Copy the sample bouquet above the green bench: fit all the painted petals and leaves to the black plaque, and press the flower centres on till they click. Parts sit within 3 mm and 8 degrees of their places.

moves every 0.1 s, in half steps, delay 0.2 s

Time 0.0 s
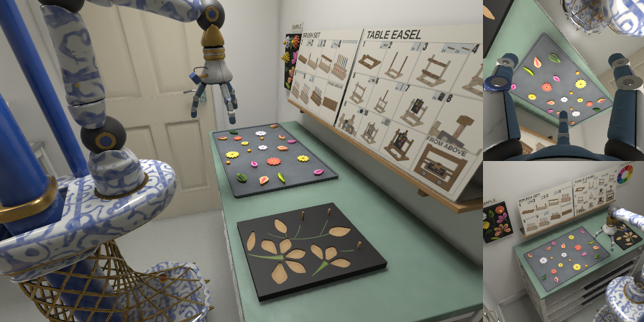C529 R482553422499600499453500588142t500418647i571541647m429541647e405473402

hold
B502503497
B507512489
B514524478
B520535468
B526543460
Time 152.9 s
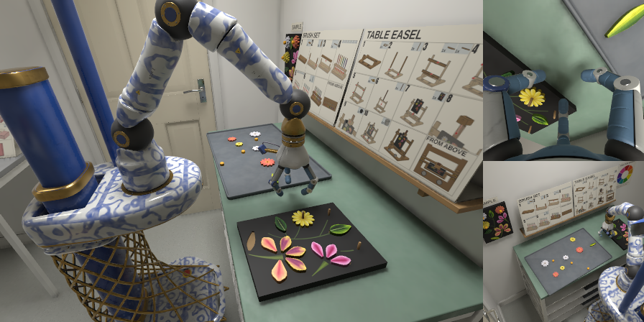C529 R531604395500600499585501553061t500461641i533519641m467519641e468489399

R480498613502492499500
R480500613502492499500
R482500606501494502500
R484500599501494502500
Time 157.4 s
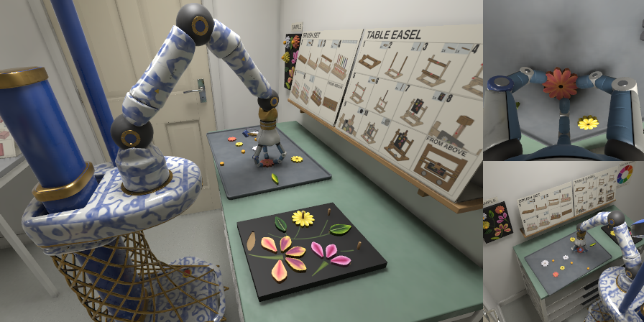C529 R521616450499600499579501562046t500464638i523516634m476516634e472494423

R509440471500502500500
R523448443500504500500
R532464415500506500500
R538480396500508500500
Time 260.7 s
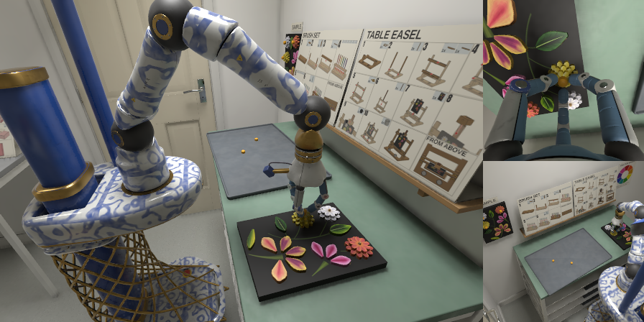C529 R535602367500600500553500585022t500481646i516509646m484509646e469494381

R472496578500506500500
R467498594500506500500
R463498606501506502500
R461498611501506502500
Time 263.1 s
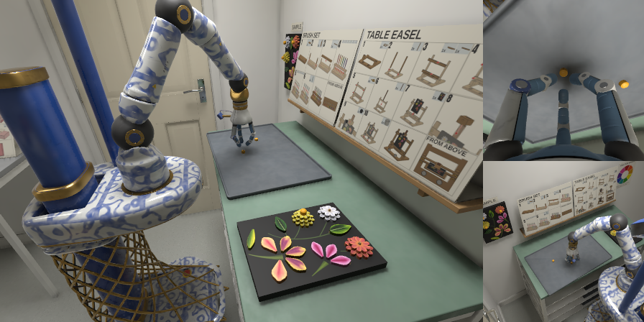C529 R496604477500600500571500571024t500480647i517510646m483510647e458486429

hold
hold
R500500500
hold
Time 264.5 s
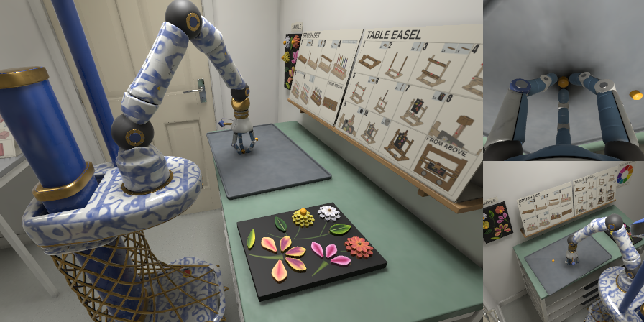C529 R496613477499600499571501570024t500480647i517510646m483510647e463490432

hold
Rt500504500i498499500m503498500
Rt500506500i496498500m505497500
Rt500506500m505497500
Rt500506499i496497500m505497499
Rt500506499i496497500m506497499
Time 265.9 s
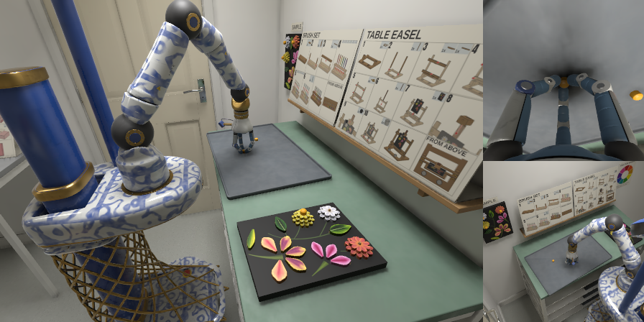C529 R496613477499600499571501570013t500486646i513508646m488507647e463490432

R509450482
R517446464500502500500
R533456437500506500500
R547474416500508500500
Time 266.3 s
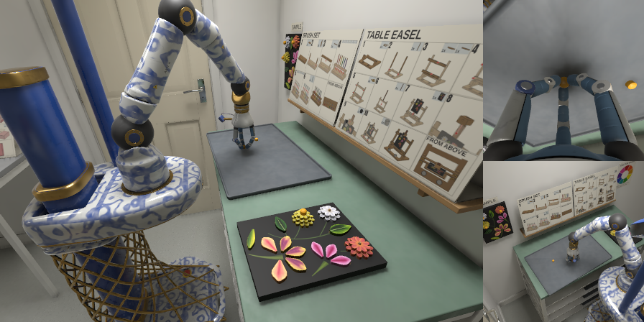C529 R498605474499600500571501570013t500486646i513508646m488507647e460487429

R554488400498508501500
R558496393498508501500
R561500390500508500500
R561500390500508500500
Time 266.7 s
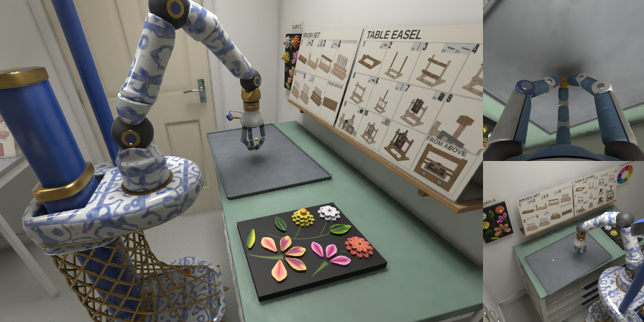C529 R508600455499600500575501566013t500486646i513508646m488507647e458484420

R558498388497510499500
R558498388497510499500
R559500390499508498500
R559500390500508500500
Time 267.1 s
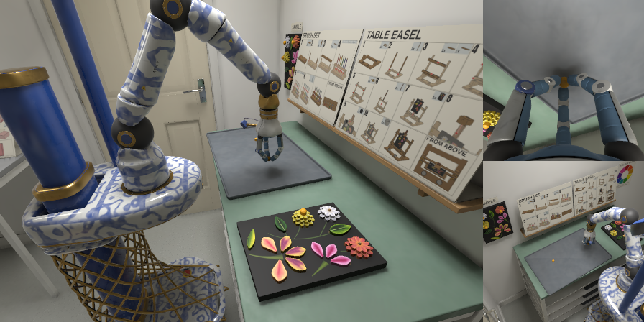C529 R521600430499600500580501561013t500486646i513508646m488507647e461485411

R559500390498510501500e532522453
R559500390497510499500
R558500393499508498500t500502499i497499499m505498497
R557498395499508498500
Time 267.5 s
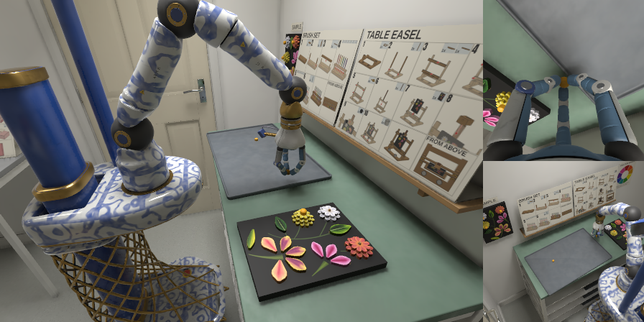C529 R534600406498600500584501555013t500486646i513508646m488507647e468489401

R552498406499508498500
R545500416499506498500
R539502429497506499500
R534502439497506499500
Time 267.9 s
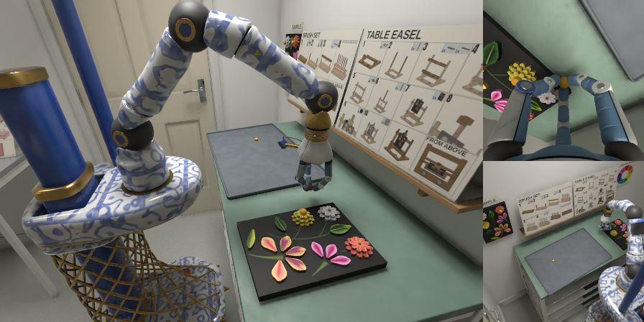C529 R547600382498600500587501550013t500486646i514508646m488507647e477498390

R526504453499504498500
R517508464
R512508479499502498500
R507508491
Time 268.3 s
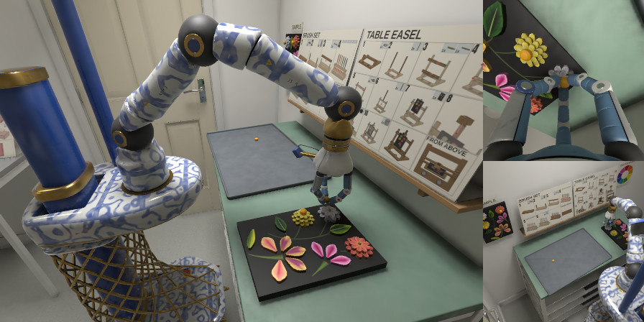C529 R553601372499600500588501547013t500486646i514508646m488507647e480502386

R503506497
R500504500
hold
R500502500
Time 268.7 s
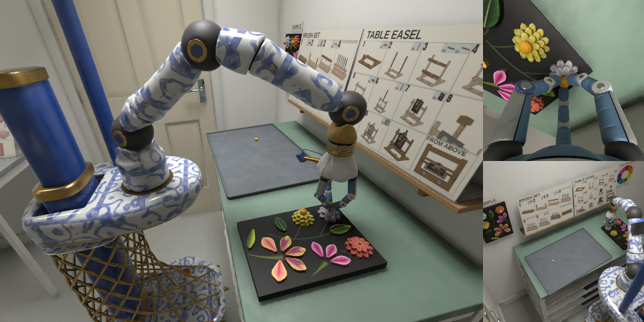C529 R554602370499600500589501546013t500486646i514508646m488507647e482505384

Ri497498498m503498498
hold
hold
R497506499
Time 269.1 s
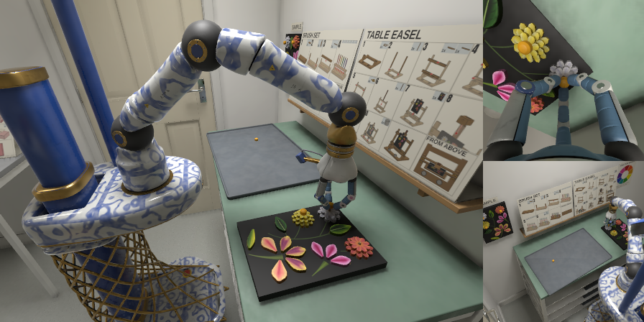C529 R554603370499600500589501546013t500486646i514508646m488507646e482505384

R497512499
R499514498
R499512498
hold
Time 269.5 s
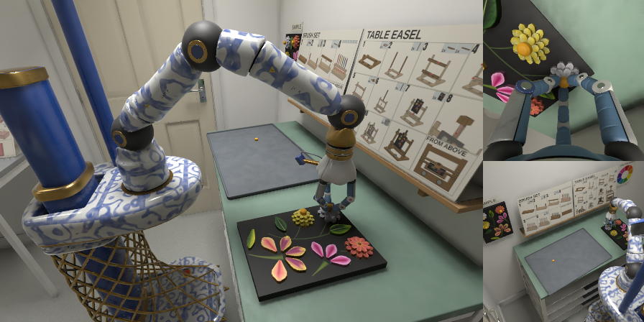C529 R554605370499600500589501546013t500486646i514508646m488507646e482505384

R500502500
hold
hold
Rt500505498i493497497m507495497
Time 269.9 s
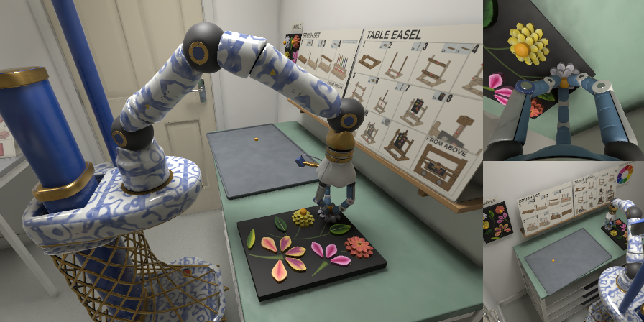C529 R554606370499600500589501546013t500486646i514508646m488507646e483506384

Rt500514493i482490490m518489489
R500502500t500524486i470483478m530483477
R500504500t500529480i465480469m535480468
R500506500
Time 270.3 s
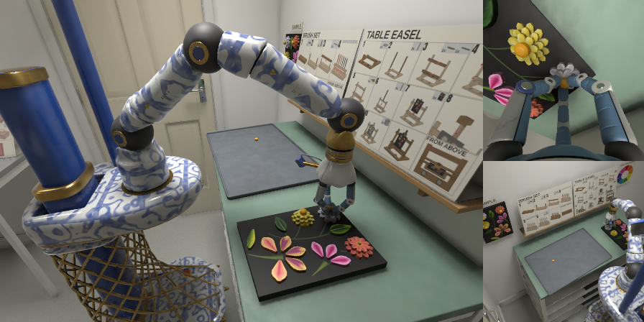C529 R554606370499600500589501546011t500487646i513507646m489506646e483506384

R500506500t500528481i466480470
R500506500
hold
hold
R500508500
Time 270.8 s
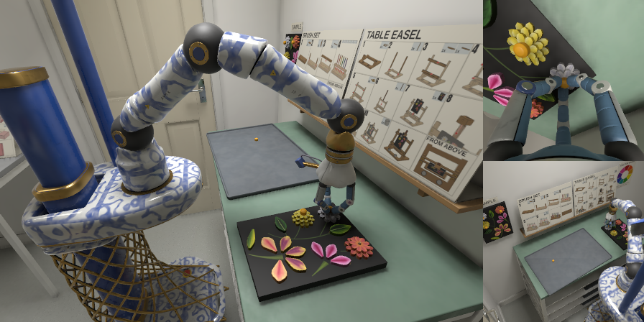C529 R554606370499600500589501546009t500489645i512507645m489506646e483506384

R500510500
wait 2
R500502500t500515492i480488487m520489487
R500494500t500501500i499500500m501500500
R500492500t500499500i501500500m499500500
Rt500499499i501500499m499500499
R500496500t500499499i501500499m499500499
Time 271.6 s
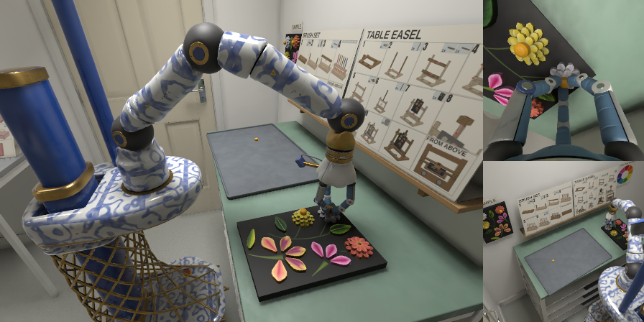C529 R554606370499600500589501546013t500487646i514509646m488507647e483506384

Rt500498500i502501500m498501500
Rt500498500
R500502500t500497500m498502500
R500504500t500497501
R500504500t500497501m498502501
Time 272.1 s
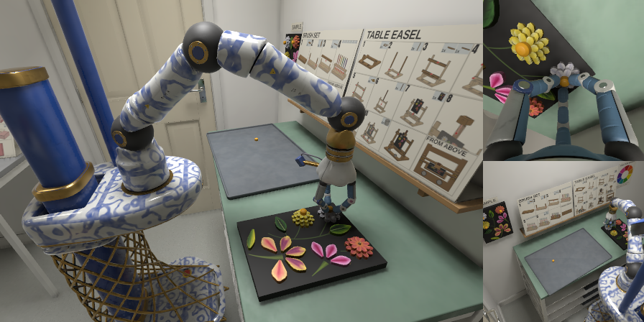C529 R554605370499600500589501546017t500485645i515509646m486507646e482506384

Ri501500501
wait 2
Rt500505500i496498500m505497500
hold
Rt500505500i495498500m505497500
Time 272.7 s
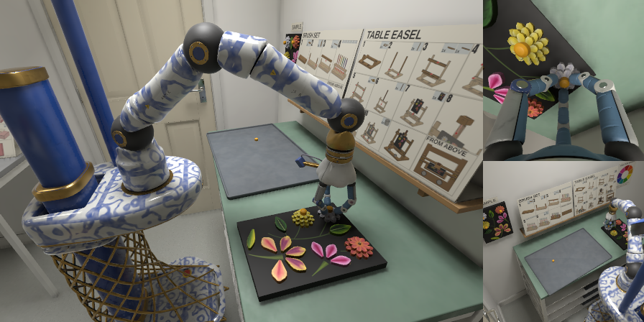C529 R554606370499600500589501546022t500481646i517509647m484509647e483506384

Rt500505500i500500499m505497499
Rt500501499i497498498m504498498
Rt500502498i495497497m504498497
Ri495497498
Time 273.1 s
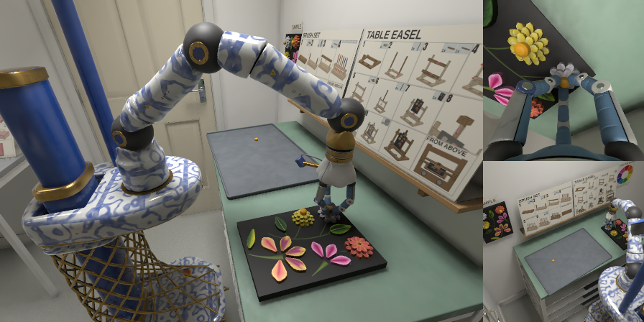C529 R554606369499600500589501546014t500487647i515508647m488507648e483506384

hold
Ri496498499
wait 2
R498498501
R498496501
R500494500
R500494500
Rt500501500
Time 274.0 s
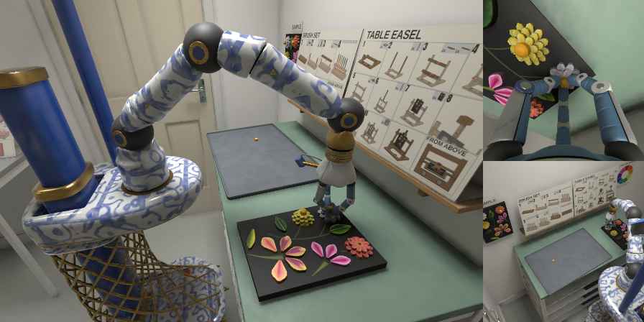C529 R554606370499600500589501546013t500487646i514508647m488507647e483506384

hold
R499500498
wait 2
R500502500t500498500i500500499m499500500
R500504500t500495501i503501500m496502501
Rt500493501i505503500m493504501
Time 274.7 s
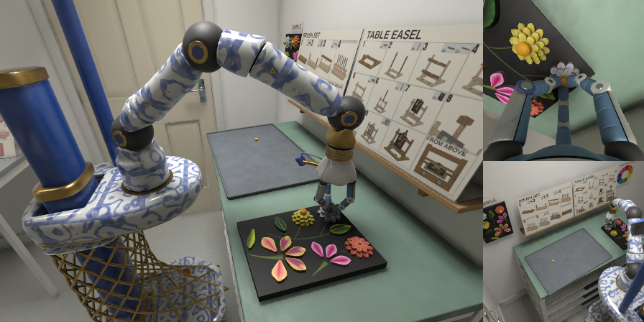C529 R554605370499600500589501546010t500487646i512507646m490506645e482506384

Ri505503501m493504501
Rt500497500
Rm498501500
R498496501
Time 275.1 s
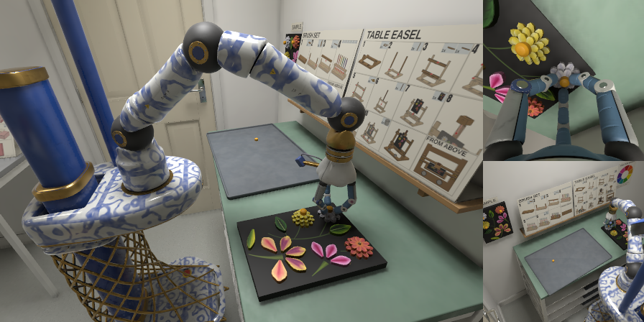C529 R554605369499600500589501546023t500481647i517510647m483509646e483506384

R498486505
R496476514
R489476536
R483482559
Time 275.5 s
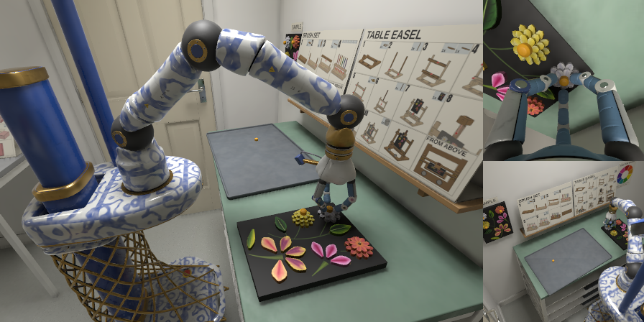C529 R554604370499600500589501546025t500480647i518510647m482510646e482505384

R476492583500498500500
R471498597
R468498607
R466498614
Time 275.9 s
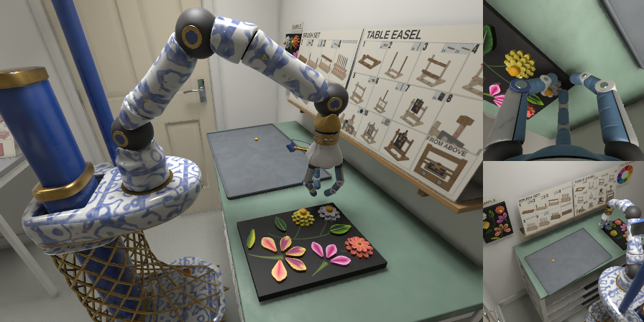C529 R549601385500600499588500547025t500480647i518510647m482510646e478499390

R466500616
R466500616
R464500616501498502500
R466500616
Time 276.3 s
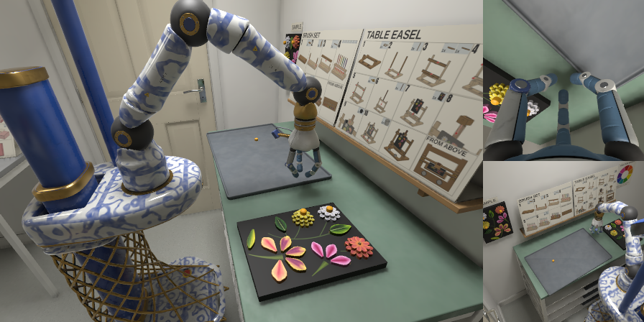C529 R542600410500600499588501547025t500480647i518510647m482510646e474493401

R466500616
R466498614
R464498614502498499500
R464500614
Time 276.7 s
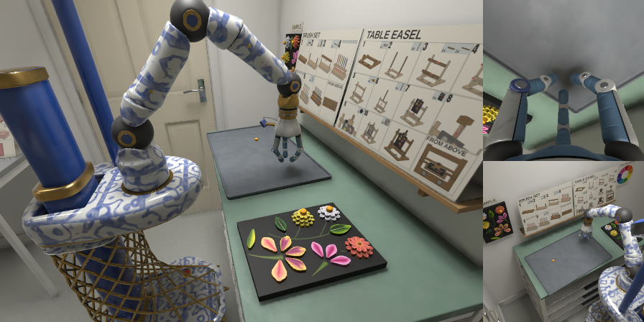C529 R534600435500600499588501548025t500480647i518510647m482510646e471491412

R466500616501498502500
R466500616
R466500616
R466500614
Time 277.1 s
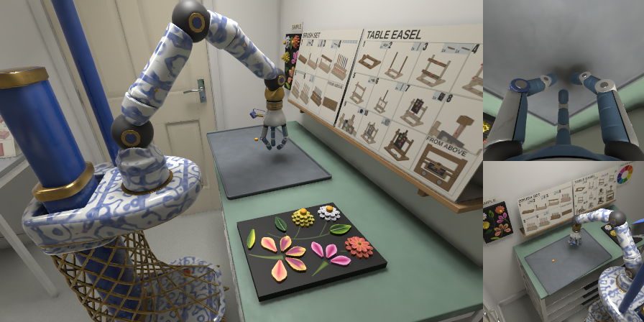C529 R527600461499600499587501549025t500480647i518510647m482510646e470492423

R467498611502498499500
R469500604
R470500595
R474500583
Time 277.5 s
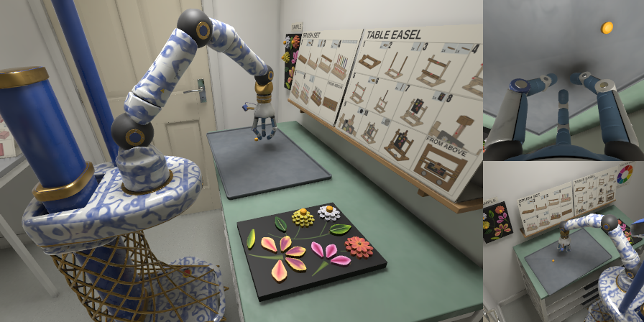C529 R519600485499600499587501550025t500480647i518510647m482510646e469496435

R478504571
R483510559
R487514543502498499500
R493516528
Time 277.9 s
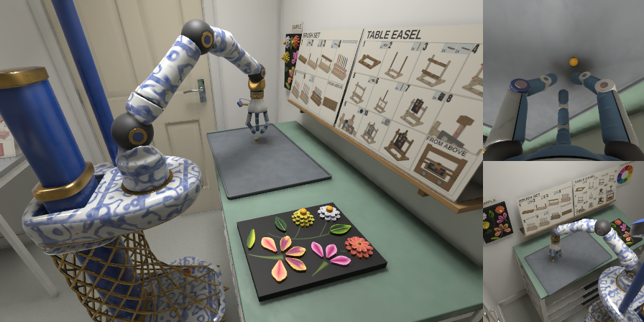C529 R514601503499600499587501550025t500480647i518510647m482510646e468501445

R496516514
R498512505
R500506500
R500504500
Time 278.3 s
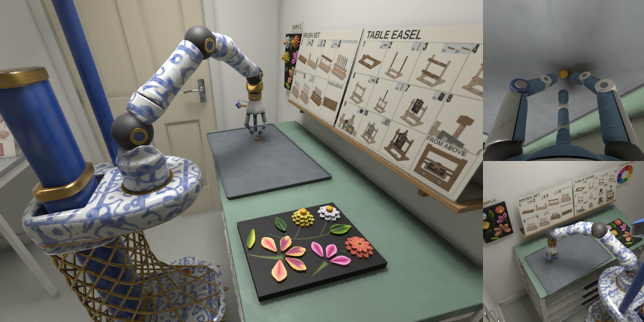C529 R512605508499600499586501550025t500480647i518510647m482510646e469505450

hold
hold
hold
R501510497
R503520497
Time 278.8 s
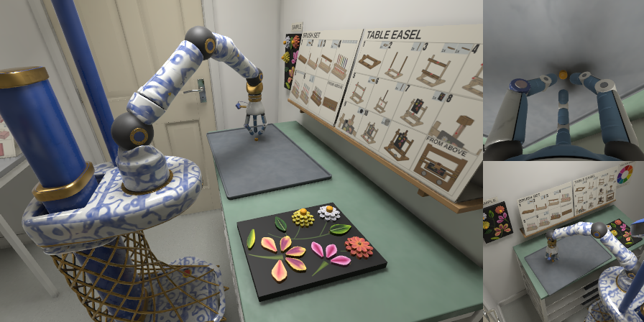C529 R512606508500600499586501550025t500480647i518510647m482510646e469505450

R504526499
R502530499
R502526499
R500520500
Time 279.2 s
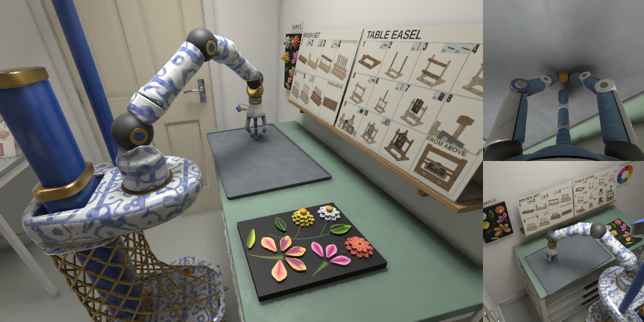C529 R513609508499600499586501550025t500480647i518510647m482510646e470507451

R500510500
hold
hold
R500502500t500505500i496497500m504498500
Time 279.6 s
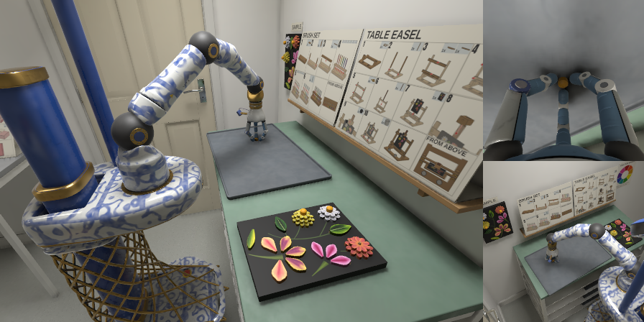C529 R513614508500600499586501550025t500480647i517510647m482510646e471509452

hold
Rt500505500i495497500m504498500
Rt500505500i495497500m504498500
Rt500505500i495498500m504498500
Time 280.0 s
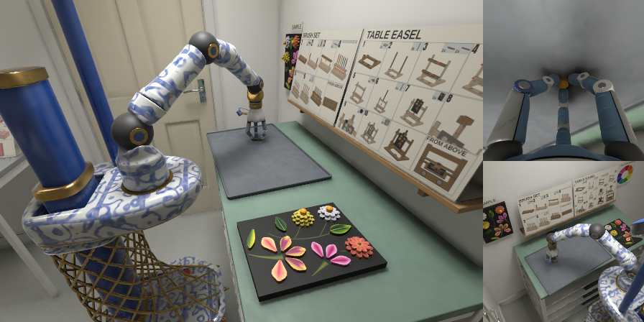C529 R513614508500600500586500550017t500484647i515508647m485508646e471509452

Rt500501499i498499499m502499499
Rt500502498i496498497m503498497
hold
Rm503498499
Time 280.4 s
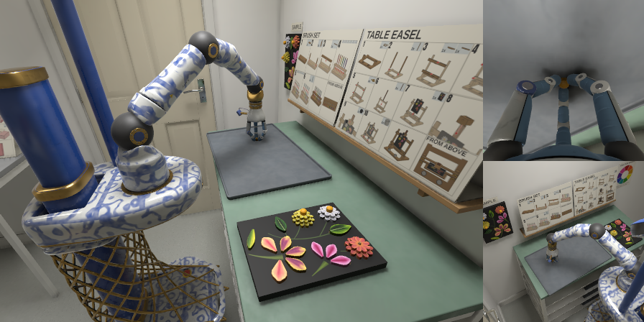C529 R513614508500600500586500550014t500486647i513508647m487508647e471509452

Ri497498499
hold
hold
R499484498
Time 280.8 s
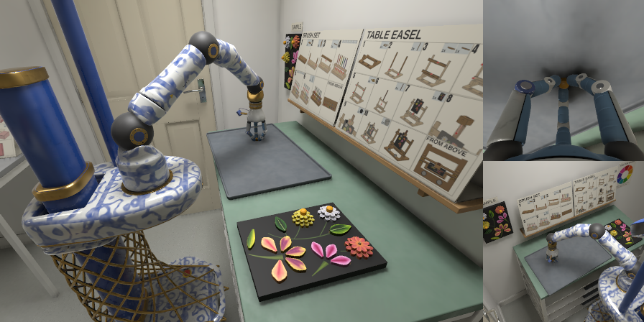C529 R513614508500600499586501550013t500486646i513507646m487507646e471509452

R501466496
R505450483
R510444467
R518452436
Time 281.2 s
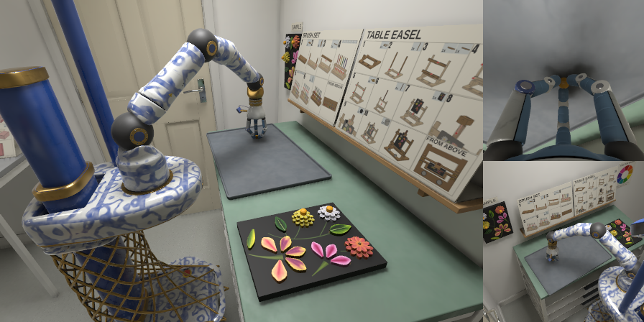C529 R513607506500600500586500550014t500486646i513507647m486508647e470505449

R527466408500502500500
R534482391
R533494382e507474434
R534500380e507478436
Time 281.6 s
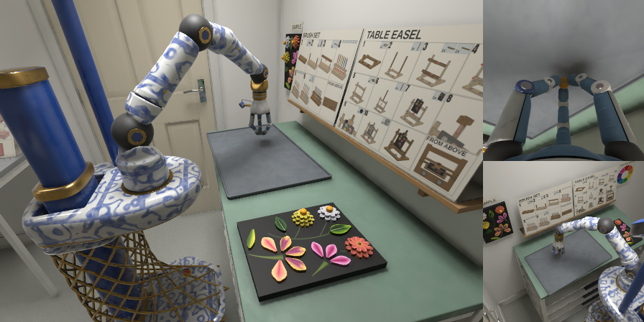C529 R518600491500600500587500550014t500486646i513507647m487508647e468498441

R534500380e505482443
R535500382498502501500
R535500382
R537500381
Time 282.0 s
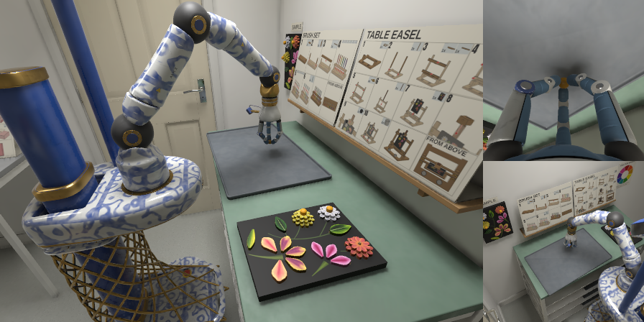C529 R525599465500600500587500550014t500486646i513507647m487508647e469492427

R534500380
R534500380
R534500380498502501500
R536500379
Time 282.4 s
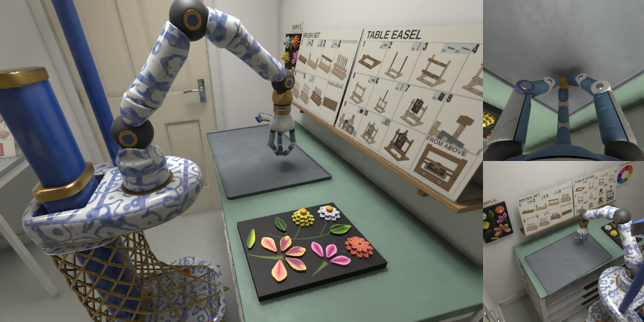C529 R533600439499600500587500549014t500486646i513507647m487508647e470491415

R535500382
R535500382
R534498380
R534500380t500502500m504499498
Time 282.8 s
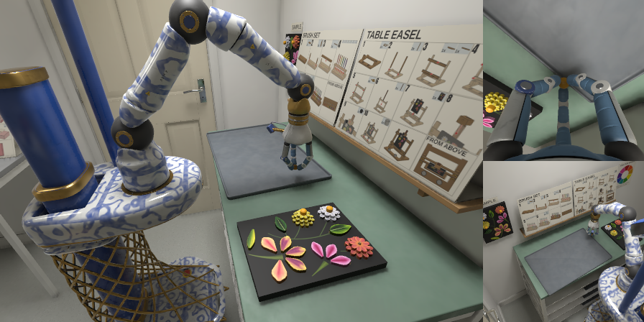C529 R541600413499600500588501548014t500486646i513507647m487508647e473492405

R535500382499502498500
R537498381
R534498380
R533500382
